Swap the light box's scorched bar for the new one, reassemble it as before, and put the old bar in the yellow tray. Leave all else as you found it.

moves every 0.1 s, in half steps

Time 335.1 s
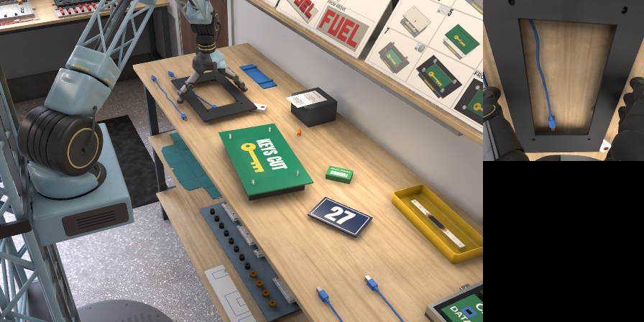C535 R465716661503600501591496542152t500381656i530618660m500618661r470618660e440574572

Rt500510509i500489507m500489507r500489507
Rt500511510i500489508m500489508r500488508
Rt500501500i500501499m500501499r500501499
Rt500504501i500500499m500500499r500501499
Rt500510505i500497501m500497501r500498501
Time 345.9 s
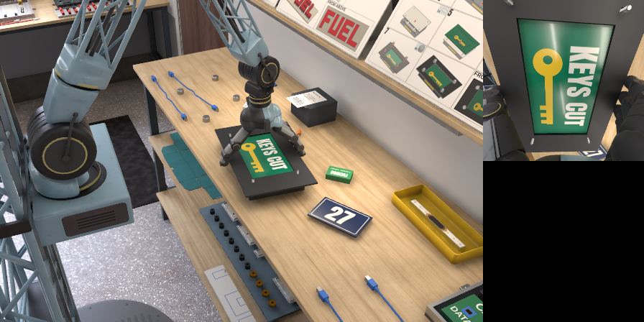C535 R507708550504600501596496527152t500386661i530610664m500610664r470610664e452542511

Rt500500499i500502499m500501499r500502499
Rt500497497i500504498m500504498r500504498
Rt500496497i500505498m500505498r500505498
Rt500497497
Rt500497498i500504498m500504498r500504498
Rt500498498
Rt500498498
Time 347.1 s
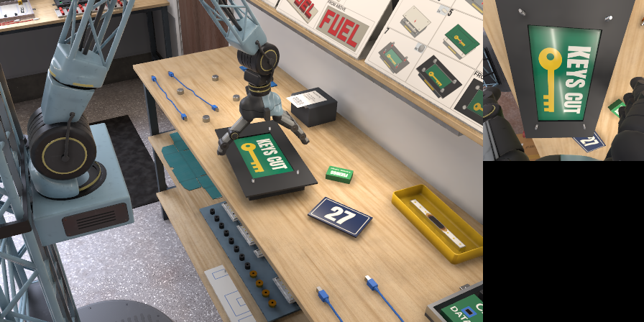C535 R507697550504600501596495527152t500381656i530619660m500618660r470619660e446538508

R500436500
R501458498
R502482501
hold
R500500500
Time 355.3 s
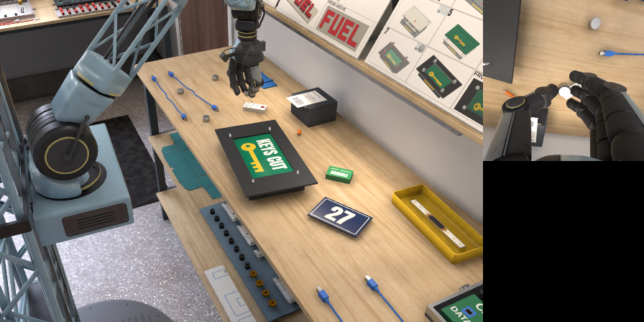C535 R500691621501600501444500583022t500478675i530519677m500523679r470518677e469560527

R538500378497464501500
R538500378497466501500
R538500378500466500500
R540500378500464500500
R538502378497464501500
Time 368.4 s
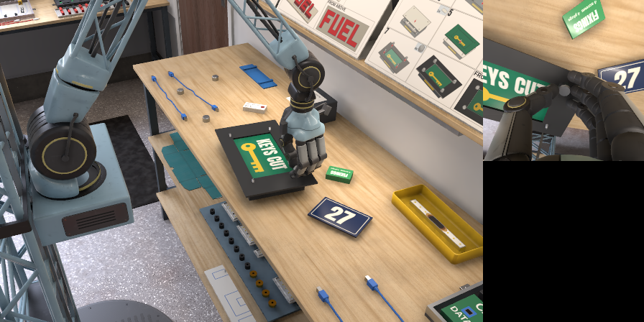C535 R530699526500600500549500413020t500480675i530516677m500523679r470516677e455543509

R503502499500596500500
R503502499499596502500r500501500
R501504498497594501500
R501504498498596499500t500506498r500500499
R501502498500598500500i500499499
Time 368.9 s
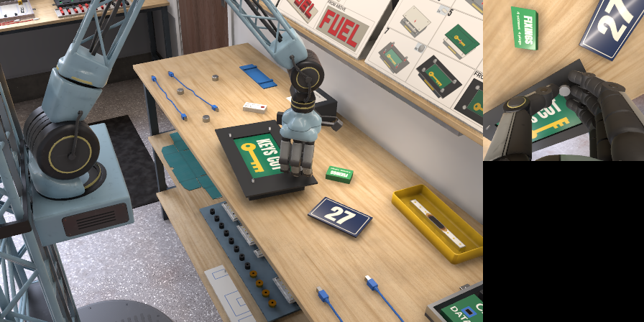C535 R531699526500600500460500408020t500480675i530517677m500523679r470517677e452545519

R501502498500572500500t500503499i500499500m500496499r500499500
R500502500500526500500t500499500i500501500m500499500r500501501
R500502500500490500500m500501500
R500502500497472501500t500498500i500502500r500502500
R499502502498450499500i500502500m500501500r500502500
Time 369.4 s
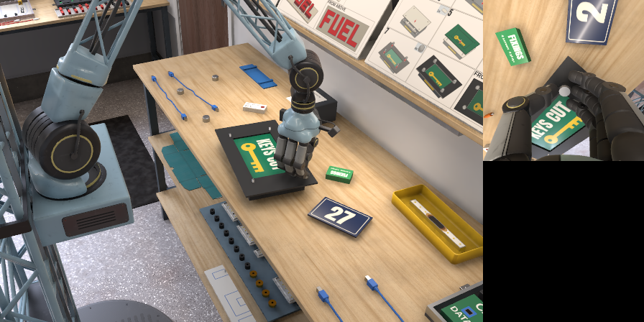C535 R531699525500600500439500421023t500479675i530517677m500525679r470517677e451545522

R497502501500422500500t500498500i500503500m500501500r500503500
R499500497500406500500t500495500i500506500m500504499r500506500
R500498500500404500500t500494501i500506501m500503499r500507501
R497498501500404500500t500495500i500505501m500501499
R498500499500404500500i500503501m500499500
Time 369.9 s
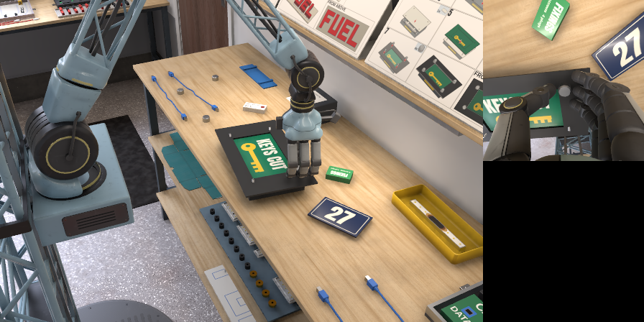C535 R531699526500600499521499402032t500473676i530524678m500528678r470524678e454544513

R498500499502404501500t500499500
R498500499502404501500m500498500r500501500e512496455
R498498499500404500500i500501500
R498498499500404500500
R498500499500404500500
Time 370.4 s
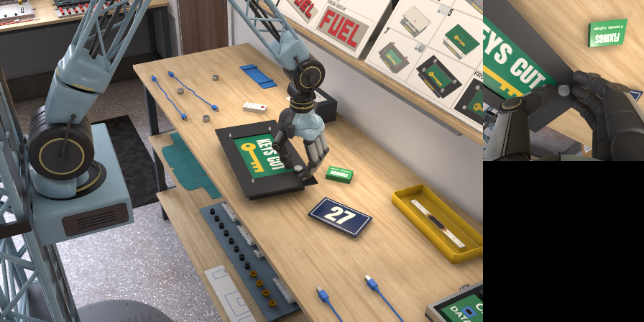C535 R530699526500600499590500457031t500472676i530525678m500526679r470526678e456543503

R499500497500404500500
R501500498502404501500
R501500498502406501500
R501500498500406500500
R499500497500404500500
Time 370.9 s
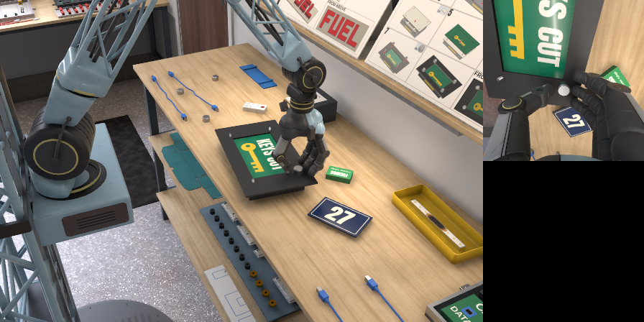C535 R530699525500600500593500537031t500472676i530526678m500526679r470526678e459544493

R499500497500404500500e512506455
R501500498500404500500
R501500498500404500500
R500500500500404500500
R501500498500404500500
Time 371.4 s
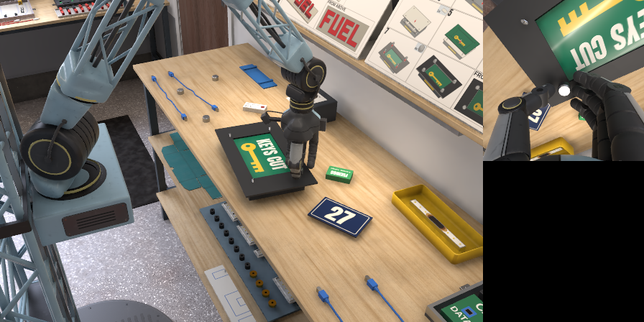C535 R530699525500600500518500598031t500472676i530526678m500526679r470526678e463546482

R503500499500404500500
R503500499500404500500
R503500499500404500500
R500500500500406500500
R502500501500406500500e518522449
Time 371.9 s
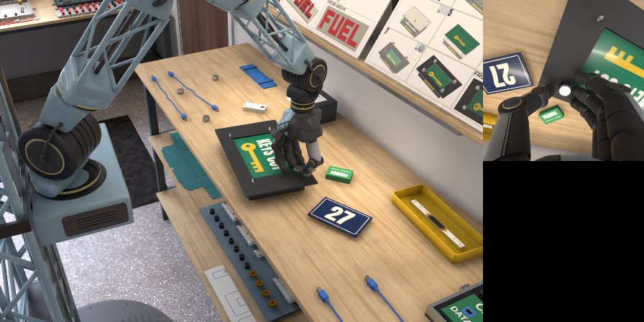C535 R531699525500600500440501580031t500472676i530526678m500526679r470526678e467549471

R502500501500404500500t500502500i500498500m500497499r500498500
R502500501500404500500t500504500i500495500m500494499r500495500
R499500502500406500500t500504500m500494500
R500500500500436500500t500504500i500495500m500499500r500495500
Rt500504500i500496500m500501500r500496500
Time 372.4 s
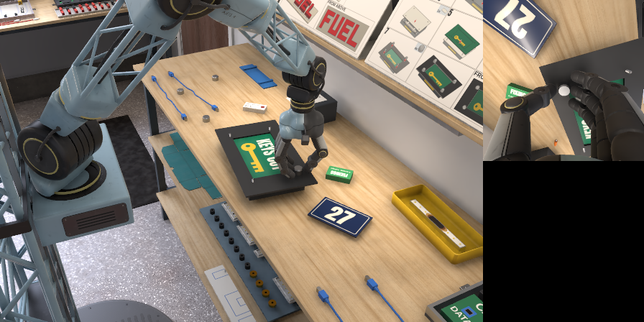C535 R531699525500600500400500505025t500475676i530522678m500524679r470522678e471555459

Rt500501500i500499500m500497499r500499500
Rt500504498i500499499m500494498r500498499
R500500500500502500500t500508496i500497498m500492497r500497498
R500500500500532500500t500510496i500496498m500492497r500496498
R500500500500572500500i500496499m500491498r500496499
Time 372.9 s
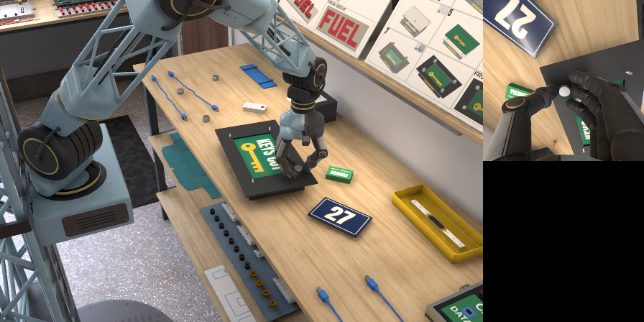C535 R531699525500600500401500510021t500480674i530517676m500524678r470517676e471554461

R498500499500592500500
R498500499500596500500t500507498m500490498
R498500499500596500500i500499500m500489497r500499500
R499500502500596500500i500499500r500499500
R499500502500596500500t500507498
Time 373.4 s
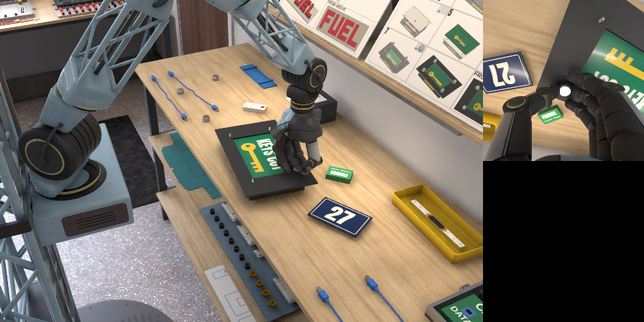C535 R531699525500600500446500584020t500481674i530514676m500524678r470514676e466549473

R499500502500596500500t500508498i500499500r500499500
R500500500500596500500i500499500m500489497
R500500500500596500500r500499500
R499502502500594500500i500499500m500488497
R501502503500594500500t500507498
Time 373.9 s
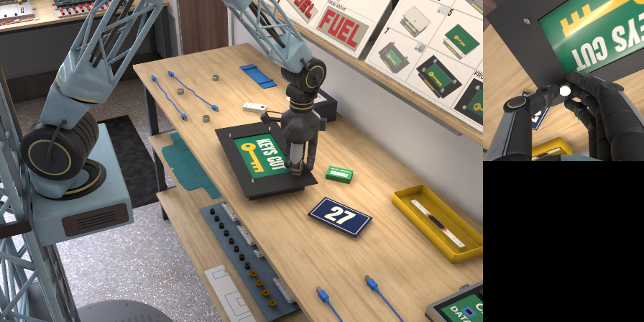C535 R530699525500600500533500594019t500481675i530513676m500524679r470513676e462545485

R501502503500596500500t500506498m500489497e492494531
R501502503500596500500t500505498i500501500m500491497r500501500
R502502501500596500500i500502501m500492498r500502501
R502502501500596500500t500504499
R502502501500596500500
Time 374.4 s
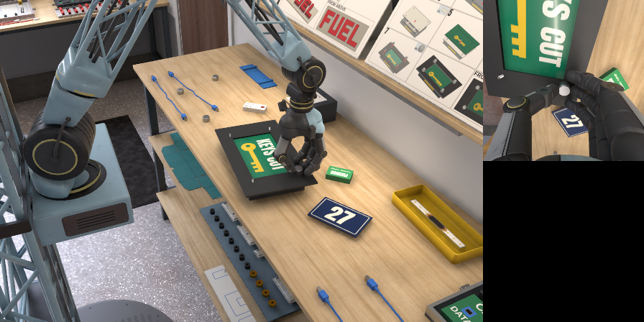C535 R530699525500600500595500531020t500480675i530514677m500523679r470514677e459544494

R502502501500596500500
R502502501500594500500
R502504501500594500500t500504499i500501500m500493498r500501500
R502504501498596499500
R502502501498596499500t500503499
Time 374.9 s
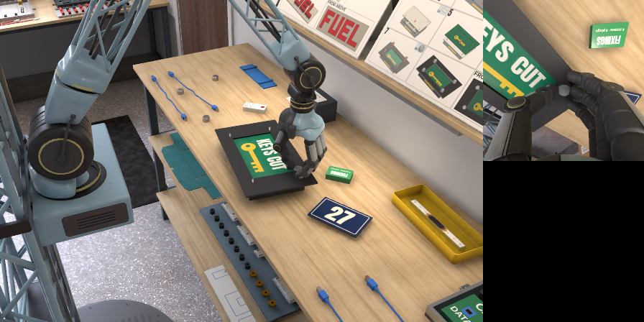C535 R530699526500600500588500452020t500479676i530515677m500522679r470515677e456543504

R500502500500596500500
R500504500500596500500t500504499
R502504501500596500500
R502502501499594502500t500505498
R501502498499594502500e495506533
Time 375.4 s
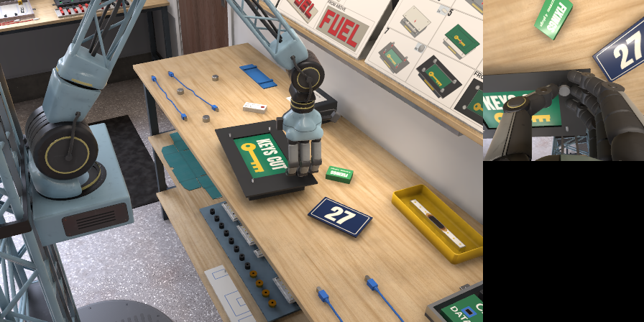C535 R531699526500600500507500400020t500479675i530515677m500523679r470516677e453544514

R500504500498596499500
R501504498498598499500m500492498
R501502498499592502500t500503499m500494498
R500502500499554502500t500501500m500498500
R500502500500510500500t500499500m500500499
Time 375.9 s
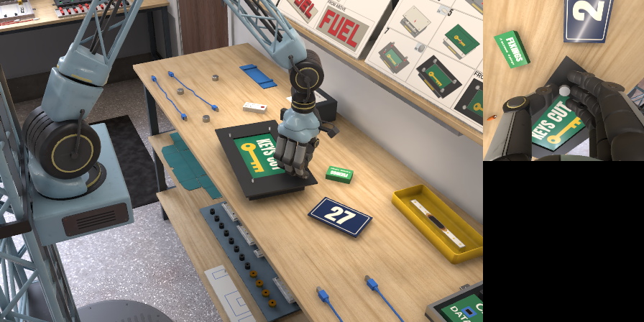C535 R531699525500600500435500424020t500480675i530516677m500523679r470516677e451546523

R500502500500482500500i500501500m500501500r500501500
R500502500500464500500t500498500i500502500r500502500
R499502502500438500500m500501500
R498500499500414500500t500496500i500504500m500502500r500504500
R498500499500404500500t500494500i500507500m500504499r500507500
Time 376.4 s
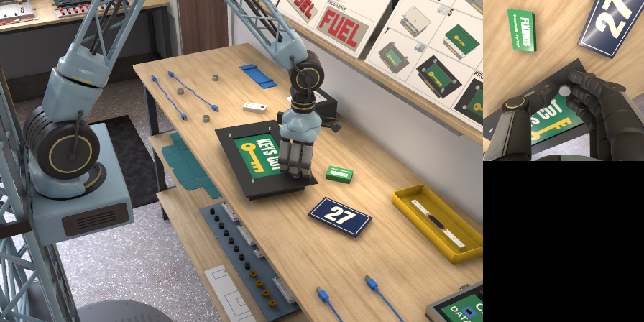C535 R531699526500600500474500404025t500477675i530518677m500526679r470518677e453545518

R497500501501404498500i500507501m500502500r500508501
R497500501501404498500i500506501m500500499
R498498499500404500500
R500498500500404500500e512498457
R500500500500404500500m500499500r500501500
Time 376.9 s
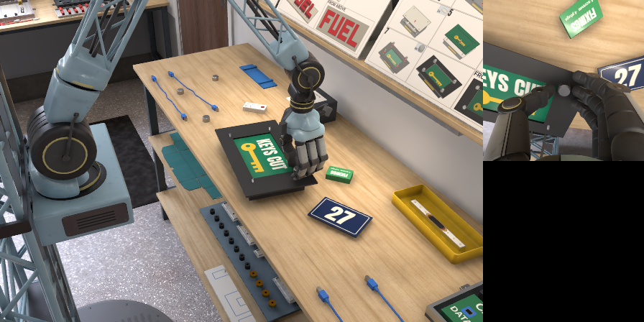C535 R530699526500600499553500415032t500472675i530525678m500527678r470525678e455543508

R499500497500404500500i500501500
R499498497500404500500
R499498497502406501500t500500501
R499500497502406501500
R498500499500404500500
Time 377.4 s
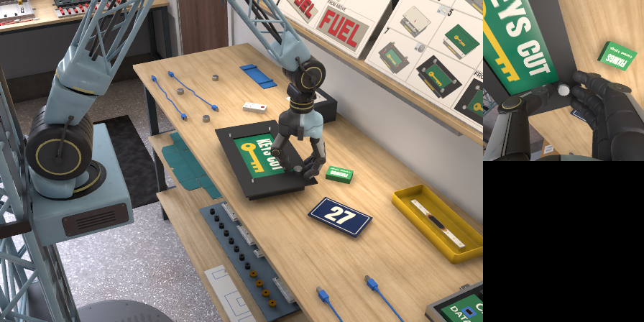C535 R530699525500600500600500499031t500472676i530526678m500526678r470526678e458543498

R498500499500404500500
R501500498500404500500
R502500496500404500500
R501500498500404500500
R500500500500404500500e515508454
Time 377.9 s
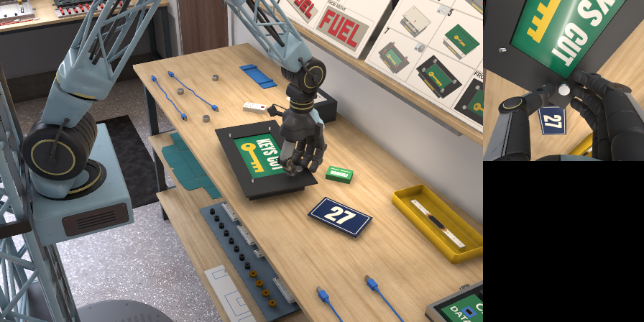C535 R530699525500600500561500579031t500472676i530526678m500526678r470526678e461544488

R501500498500404500500
R502500496500406500500
R500500500500406500500
R502500501500404500500
R503500499500404500500
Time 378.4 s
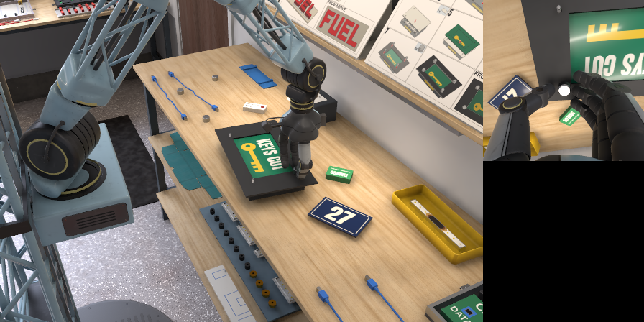C535 R531699525500600500475500597031t500472676i530526678m500526678r470526678e465547477

R501500498500404500500
R500500500500404500500
R502500501499404502500t500501500
R501500503500404500500t500505500i500497500m500496500r500497500
R502500501500404500500t500506500i500495500m500495500r500495500
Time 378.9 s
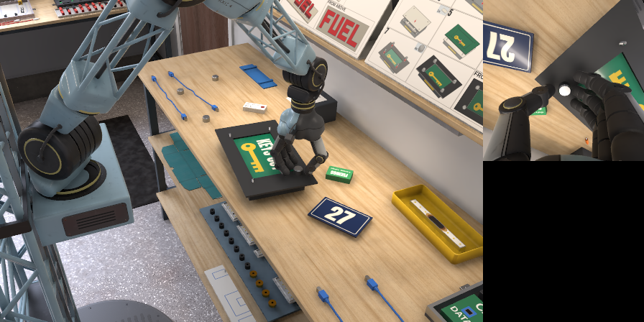C535 R531699525500600500408500539030t500473676i530526678m500526678r470526678e469552465

R500500500500416500500t500506500m500495500e518526453
R502500501500454500500i500495500m500500499r500495500
R500502500500486500500t500502499i500501500m500498499r500500499
Rt500505497i500499499m500495498r500499499
R500500500t500509496i500497499m500493498r500497499
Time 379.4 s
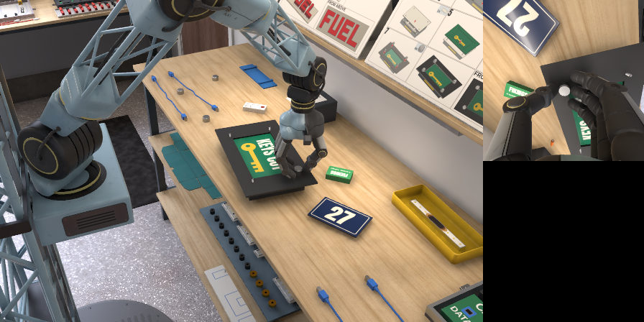C535 R531699525500600499400500500023t500478676i530521678m500524678r470520677e472555459

R500500500502514501500t500511495i500495498m500492498r500496499
R500500500500550500500t500510497r500496499
R498500499500582500500m500491498
R498500499500594500500
R498500499500596500500i500499500m500490497
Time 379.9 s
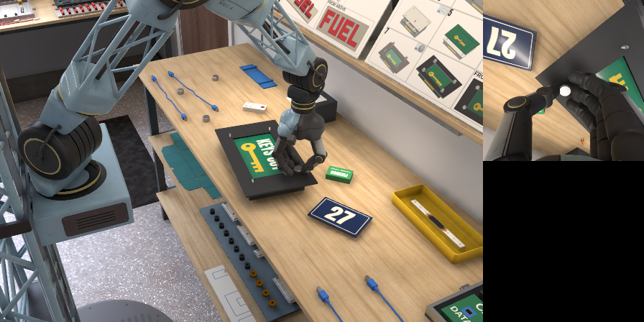C535 R531699525500600500409500542020t500481675i530517676m500524678r470517676e469551466

R497502501500596500500r500499500
R497500501500596500500i500499500m500489497
R497500501500596500500t500509497i500499500r500499500
R499502502500596500500r500499500
R499502502500596500500
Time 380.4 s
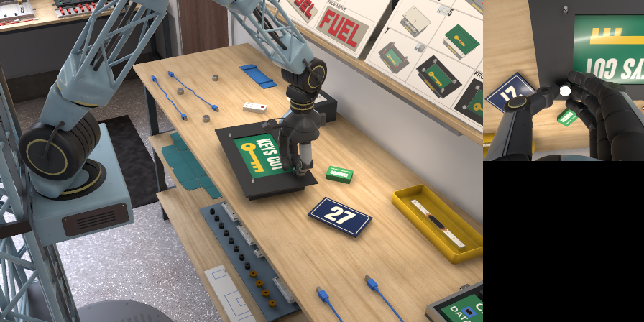C535 R530699524500600500487500599019t500481675i530516676m500524678r470516676e464547479

R499502502500596500500
R501502503500594500500
R501502503500594500500
R501502503500596500500e492496531
R503502504500596500500
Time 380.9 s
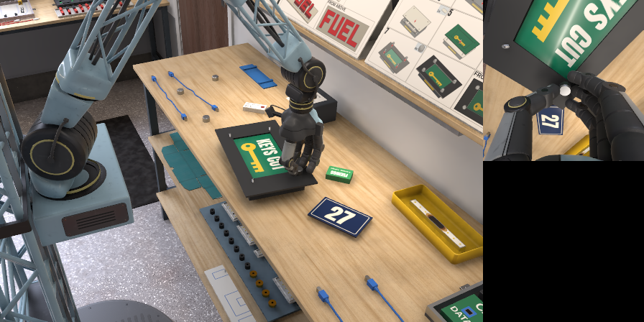C535 R530699525500600500563500578019t500481675i530515676m500524678r470515676e460544489

R504502502500596500500
R504502502500596500500
R504502502500596500500
R504502502500596500500
R504502502500596500500t500508497
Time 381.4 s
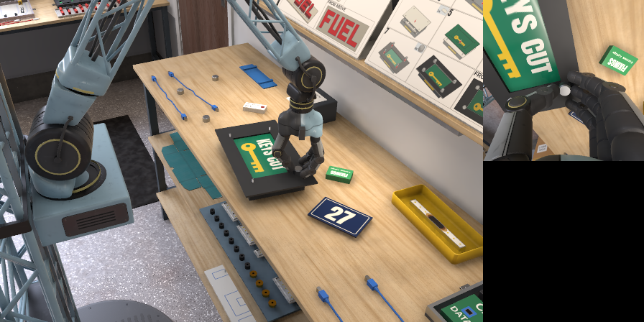C535 R530699526499600500599501488019t500481675i530515676m500524678r470515676e458543499

R504502500498596499500
R503502499498594499500
R503502499500594500500
R503502499500596500500
R503504499498596499500
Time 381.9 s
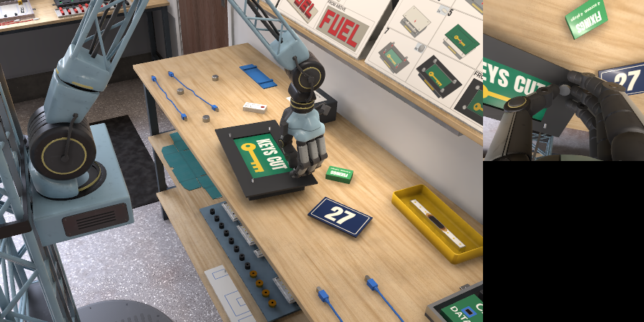C535 R530699526499600500552501414019t500481675i530515676m500523678r470515676e455544509

R503504499498596499500
R503502499500598500500
R502504496500598500500
R501504498499600502500e494508535
R501504498499600502500
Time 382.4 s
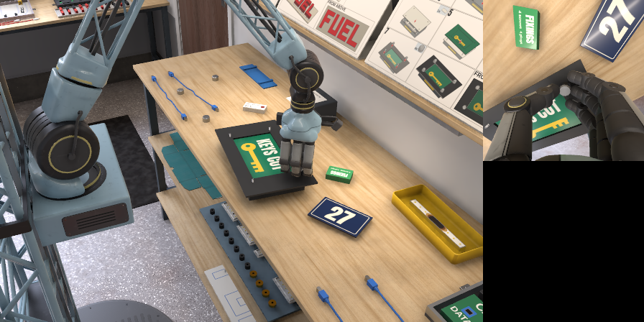C535 R531699526500600500462500407019t500481675i530515676m500524678r470515676e452545519

R501504498499576502500
R498502499498536499500
hold
hold
R500504500499496502500t500506498m500492497
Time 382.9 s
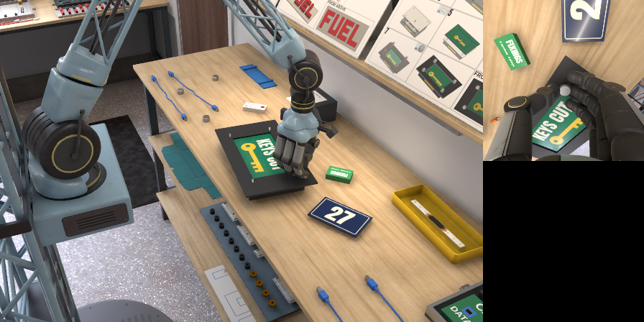C535 R531699525500600500432500426019t500481675i530515676m500524678r470515676e451546523

R500504500499490502500t500502499m500497499
R498502499500478500500t500499500m500501500
R498502499500464500500i500501500r500501500
R498502499500438500500t500499500i500502500r500502500
R498502499500414500500t500499500m500501500
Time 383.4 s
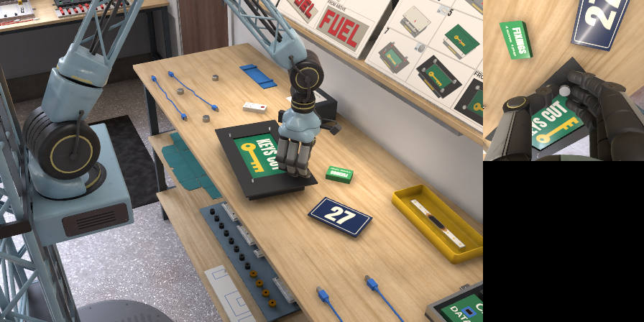C535 R531699526500600500457500410022t500480675i530516676m500525678r470516676e452545520

R498500499500404500500t500497500i500504500m500503500r500504500
R497500501500404500500t500493500i500506501m500505500r500507501
R497500501500404500500t500492500i500507501m500503499r500507501
R498500499500404500500i500506502m500500499r500506502
R498500499500404500500t500498501m500498500r500504501
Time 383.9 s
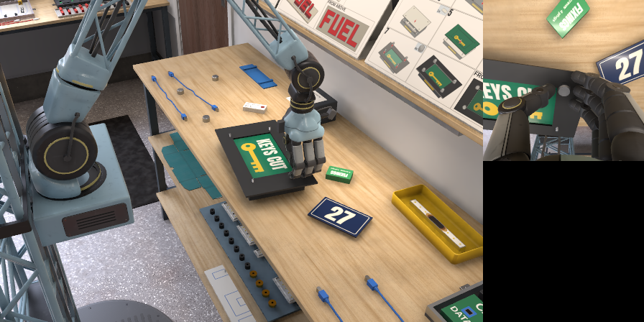C535 R530699526500600499545499411034t500472675i530523677m500529678r470523677e454544510

R498500499502404501500m500497500
R498498499502404501500i500501500
R499498497500404500500i500501500e512498457
R499498497500404500500
R501500498500404500500
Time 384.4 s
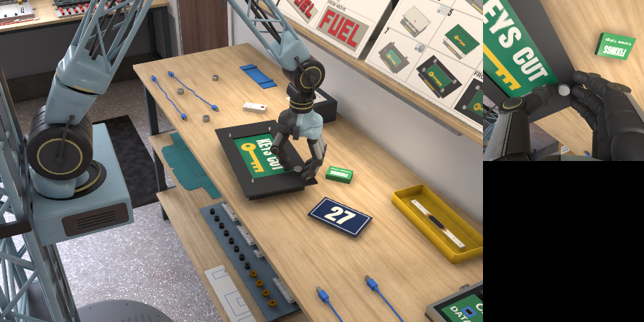C535 R530699525500600499596500472031t500472676i530525678m500526678r470526678e457543500

R500500500500404500500
R500500500500404500500
R499500497502404501500
R500500496502404501500
R501500498500404500500
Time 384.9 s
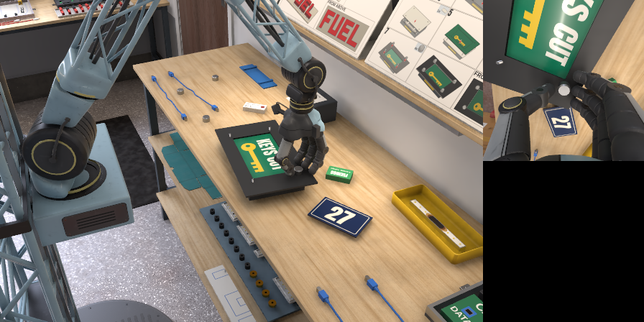C535 R530699525500600500575500567031t500472676i530526678m500526678r470526678e460544490

R500500500500406500500
R501500498500406500500
R502500496500404500500
R503500499500404500500e516514452
R502500501500404500500
